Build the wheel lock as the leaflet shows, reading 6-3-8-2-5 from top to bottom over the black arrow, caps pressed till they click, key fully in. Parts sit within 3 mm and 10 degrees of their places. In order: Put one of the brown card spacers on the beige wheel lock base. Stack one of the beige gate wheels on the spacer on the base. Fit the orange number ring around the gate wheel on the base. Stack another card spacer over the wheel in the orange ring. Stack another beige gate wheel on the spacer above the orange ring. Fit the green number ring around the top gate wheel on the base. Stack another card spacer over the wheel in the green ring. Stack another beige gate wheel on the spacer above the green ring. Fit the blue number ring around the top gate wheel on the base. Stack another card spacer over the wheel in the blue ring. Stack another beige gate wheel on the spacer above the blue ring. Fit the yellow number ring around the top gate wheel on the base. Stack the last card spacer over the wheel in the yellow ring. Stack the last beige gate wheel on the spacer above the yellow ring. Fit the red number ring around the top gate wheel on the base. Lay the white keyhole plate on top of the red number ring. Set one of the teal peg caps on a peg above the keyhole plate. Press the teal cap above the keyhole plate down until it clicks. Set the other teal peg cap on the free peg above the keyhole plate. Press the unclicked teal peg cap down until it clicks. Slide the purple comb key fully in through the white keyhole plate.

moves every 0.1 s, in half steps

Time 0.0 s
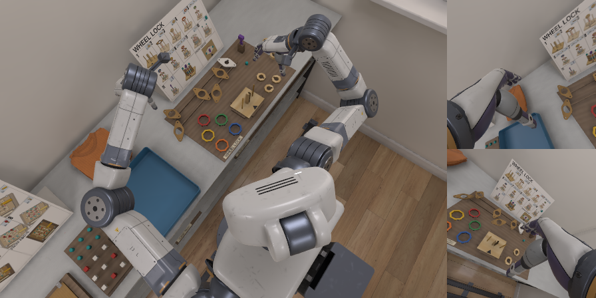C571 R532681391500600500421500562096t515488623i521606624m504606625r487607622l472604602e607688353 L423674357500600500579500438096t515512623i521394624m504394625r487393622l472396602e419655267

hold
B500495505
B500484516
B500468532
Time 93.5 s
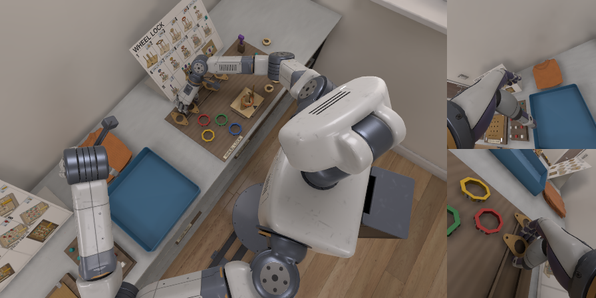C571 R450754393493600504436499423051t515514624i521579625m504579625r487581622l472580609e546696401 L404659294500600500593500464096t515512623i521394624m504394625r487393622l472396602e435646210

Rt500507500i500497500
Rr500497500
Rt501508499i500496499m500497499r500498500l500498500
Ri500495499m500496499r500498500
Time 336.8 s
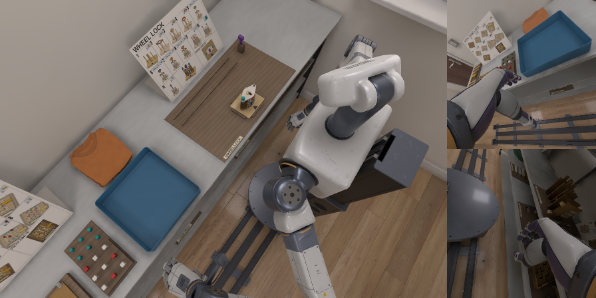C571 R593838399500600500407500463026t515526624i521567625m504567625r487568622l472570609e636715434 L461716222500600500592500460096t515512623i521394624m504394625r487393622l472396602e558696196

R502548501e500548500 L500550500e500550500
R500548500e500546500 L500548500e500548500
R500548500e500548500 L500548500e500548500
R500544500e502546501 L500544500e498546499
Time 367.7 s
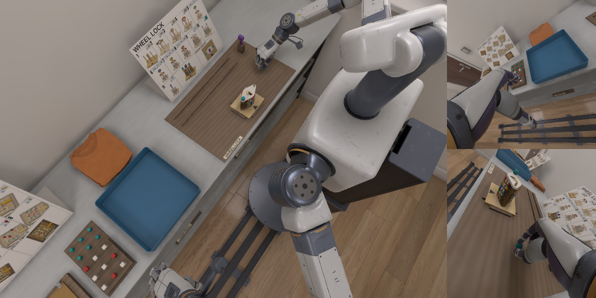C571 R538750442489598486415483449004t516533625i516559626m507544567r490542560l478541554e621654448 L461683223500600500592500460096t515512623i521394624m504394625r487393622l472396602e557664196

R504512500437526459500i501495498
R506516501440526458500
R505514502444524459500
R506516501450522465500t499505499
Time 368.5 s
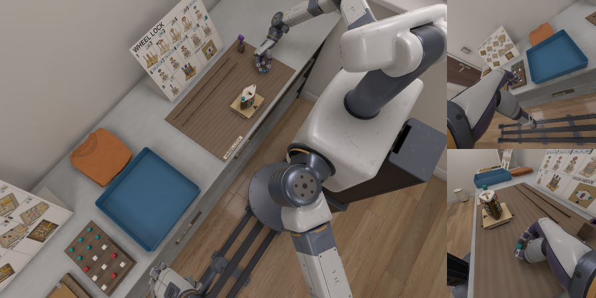C571 R540753441514572432402500479004t515532625i516559625m507544568r490542560l478541554e603662450 L461683223500600500592500460096t515512623i521394624m504394625r487393622l472396602e557664196

Rt502505499i500496499
hold
hold
R500502500
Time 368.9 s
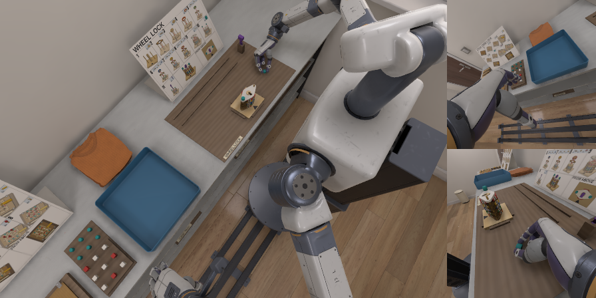C571 R540753441514571431402499480004t516533625i516559625m507544568r490542560l478541554e603663450 L461683223500600500592500460096t515512623i521394624m504394625r487393622l472396602e557664196

R500504500
R500506500
R500506500
R500506500
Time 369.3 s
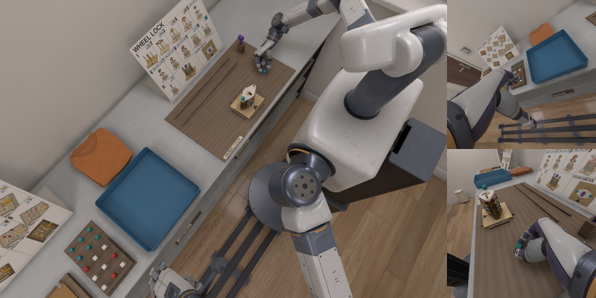C571 R540754441514572432402500480004t516533625i516559625m507544568r490542560l478541554e603663449 L461683223500600500592500460096t515512623i521394624m504394625r487393622l472396602e557664196

R500506500
hold
R500504500
R500504500
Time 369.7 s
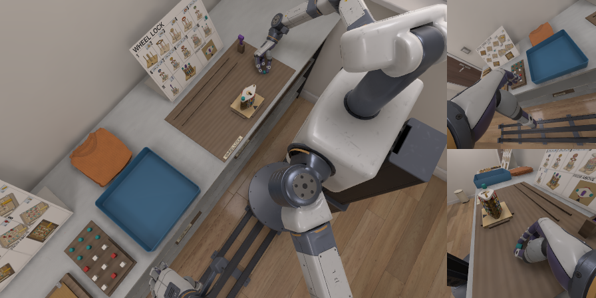C571 R540755441514572432402499480004t516533625i516559625m507544568r490542560l478541554e603664449 L461683223500600500592500460096t515512623i521394624m504394625r487393622l472396602e557664196

R500504500
R500504500
R500500500
hold
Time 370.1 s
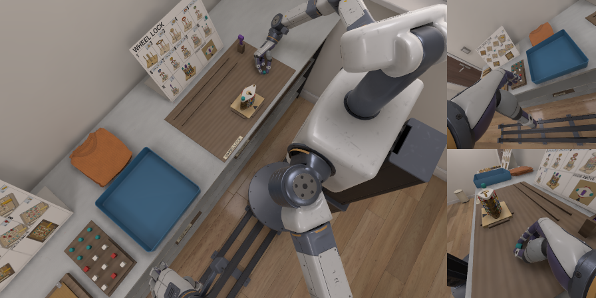C571 R540755441514572432402499480004t517533625i516559625m507544568r490542560l478541554e602664449 L461683222500600500592500460096t515512623i521394624m504394625r487393622l472396602e557664196

hold
hold
hold
Rt499505498
Rt499504499i500497499
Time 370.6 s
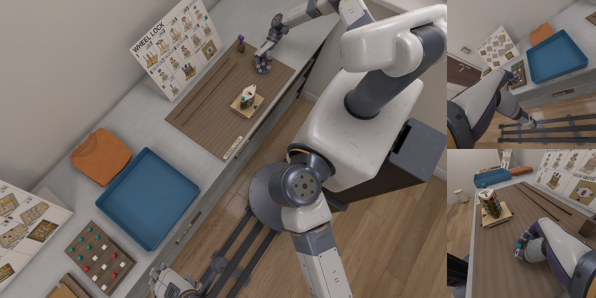C571 R540755441514572432402499480004t516533625i516559625m507544568r490542560l478541554e602664449 L461683223500600500592500460096t515512623i521394624m504394625r487393622l472396602e557664196

Rt500501500i500499500
Rt501499500i500501500
Rt501497500i500503500
Rt500495500i499505500
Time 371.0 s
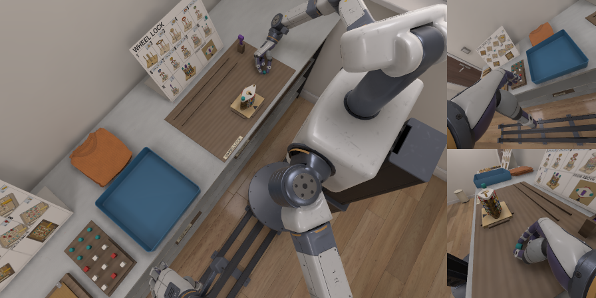C571 R540755441514572432402499480007t517530625i516561625m507544568r490542560l478541554e602664449 L461683223500600500592500460096t515512623i521394624m504394625r487393622l472396602e557664196

Rt499491500i499510500m500500502r500500502l500500502
Rt499494500i500507500m500499504r500498503
Ri500504500m500499505r500498503
Rr500499503l500500502
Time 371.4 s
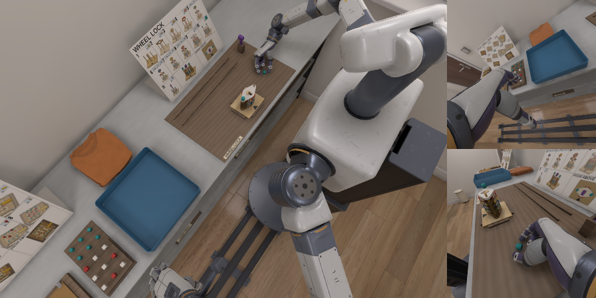C571 R540755441514572432402499480018t516524625i515569626m507543572r490540563l478541557e602664449 L461683223500600500592500460096t515512623i521394624m504394625r487393622l472396602e557664196

Rm500500502
Rm500501502r500500502
Rt499501500r500500502
Rl501499501
Rt499501499l501498502
Rl500499501
Rl500500501
Re507508499
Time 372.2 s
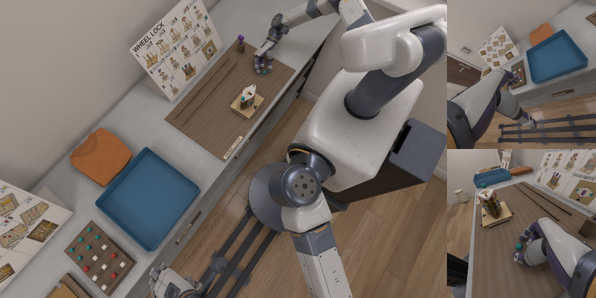C571 R540755441514572432402500480017t515525624i515569626m507544574r490540566l478539559e602664449 L461683223500600500592500460096t515512623i521394624m504394625r487393622l472396602e557664196

Re517518497
Re525524494
Re526528492
R500500500t500499501e526528490
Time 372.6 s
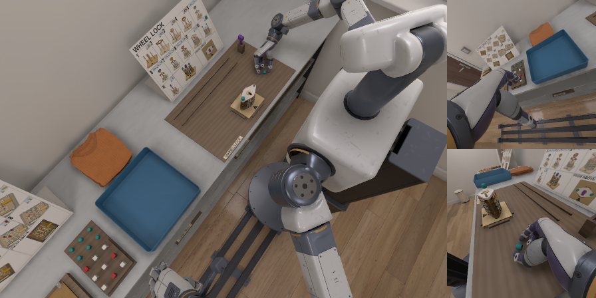C571 R540755441514572432402499479017t515525624i515569626m507544574r490540566l478539560e606668448 L461683223500600500592500460096t515512623i521394624m504394625r487393622l472396602e557664196

Re525530489
Re525532487
Re524532486
Re519532487
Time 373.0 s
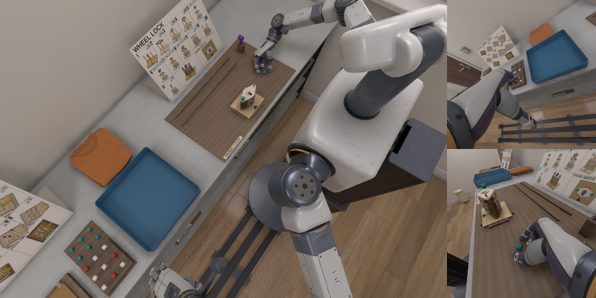C571 R540755441514572432402500479018t515524625i515569626m507544574r490540566l478539560e611674446 L461683223500600500592500460096t515512623i521394624m504394625r487393622l472396602e557664196

Re517532486
Re516534483
Re516534483
Rt499500499e514534482
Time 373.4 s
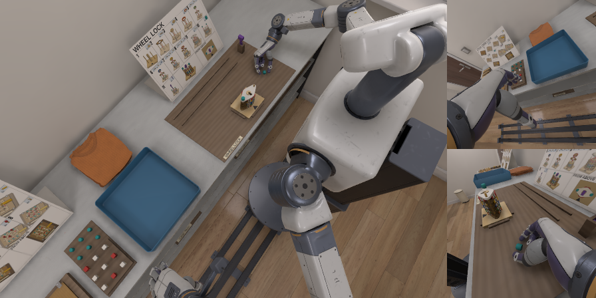C571 R540755441514572432402500479018t515524625i515569626m507544574r490540566l478539560e614680443 L461683223500600500592500460096t515512623i521394624m504394625r487393622l472396602e557664196

Re513536482
Re510538478
Re508540477
Re506538476
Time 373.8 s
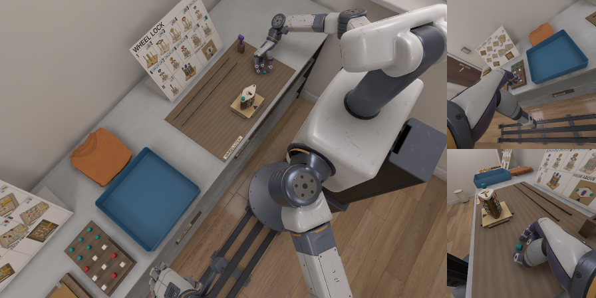C571 R540755441514572432402499480018t515524624i515569626m507544574r490540566l478539560e616687439 L461683223500600500592500460096t515512623i521394624m504394625r487393622l472396602e557664196

Re504540476
Rt500500501e501542472
Re498544471
Re496544470
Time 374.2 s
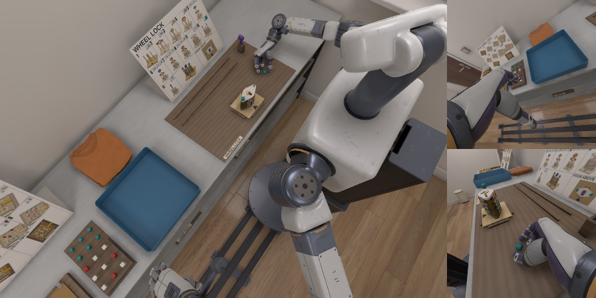C571 R540755441514572432402499480018t515524625i515569626m507544574r490540566l478539560e616694434 L461683223500600500592500460096t515512623i521394624m504394625r487393622l472396602e557664196

Re492544468
Re487544466
Re483544464
Re479544464
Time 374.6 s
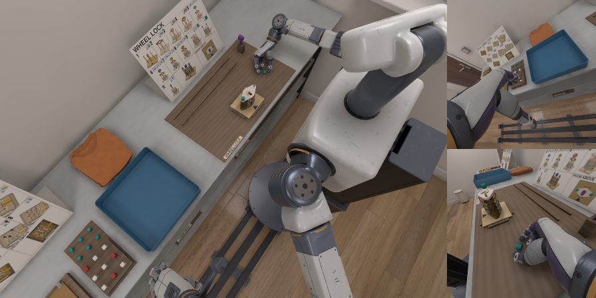C571 R540755441514572432402499480018t515524625i515569626m507544574r490540566l478539560e614703428 L461683223500600500592500460096t515512623i521394624m504394625r487393622l472396602e557664196

Re474542464
Rt500500499e471540463
Re466538463
R501500498504500500500e477530468
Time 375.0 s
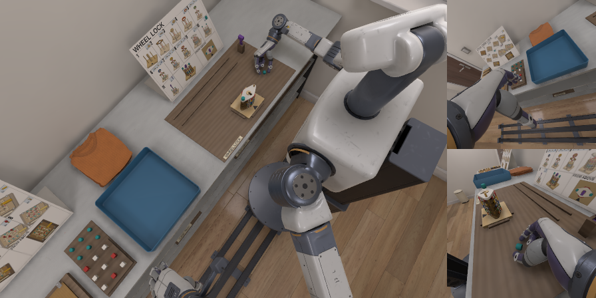C571 R540755441514572431402499480017t515524624i515569626m507544574r490540566l478539560e609710421 L461683223500600500592500460096t515512623i521394624m504394625r487393622l472396602e557664196

R501498498511500500500e499518478
R502494496525500502500
R502490495542500508500
R501488492559502511500
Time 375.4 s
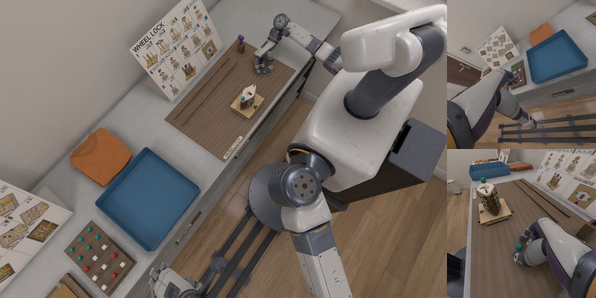C571 R540755441512581443402501480017t515524624i515569626m507544574r490540566l478539560e613713417 L461683223500600500592500460096t515512623i521394624m504394625r487393622l472396602e557664196

R501488487570502514500e580510457
R502490486575502514500e582510449
R503492484577502515500e578508443
R503498484579502514500e574508437
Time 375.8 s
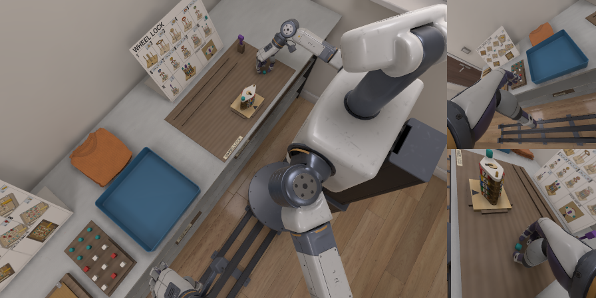C571 R540754440504599486402502482017t515524624i515569626m507544574r490540566l478539560e628715408 L461683222500600500592500460096t515512623i521394624m504394625r487393622l472396602e557664196

R503502484579502515500e566510426
R503506484579500515500
R502508486577500515500
R502510486575502514500
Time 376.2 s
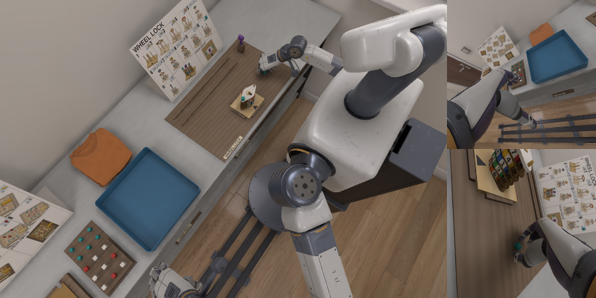C571 R541754439495593536401501483017t515524624i515569626m507544574r490540566l478539560e639717393 L461683223500600500592500460096t515512623i521394624m504394625r487393622l472396602e557664196

R501512487569502513500e511528371
R501510492553500508500e481536356
R500508496537500506500e452536358
R501506498521502503500e451526393
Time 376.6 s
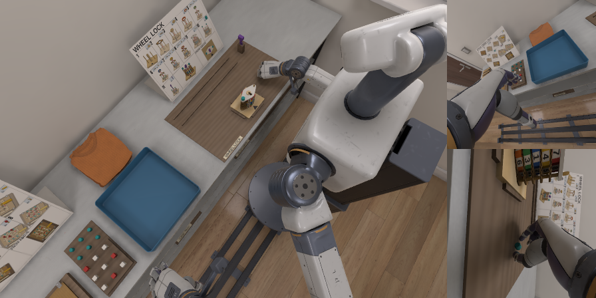C571 R541755439489574567401500484017t515524624i515569626m507544574r490540566l478539560e637723368 L461683222500600500592500460096t515512623i521394624m504394625r487393622l472396602e557664196

hold
hold
R502502501
R502502501500500500500
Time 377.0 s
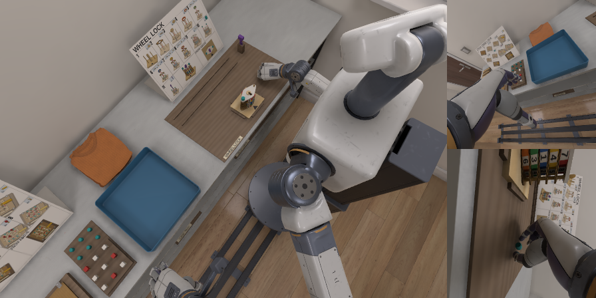C571 R541755439490571570401500485017t515524624i515569626m507544574r490540566l478539560e634724362 L461683223500600500592500460096t515512623i521394624m504394625r487393622l472396602e557664196

hold
Rt500500501
hold
hold
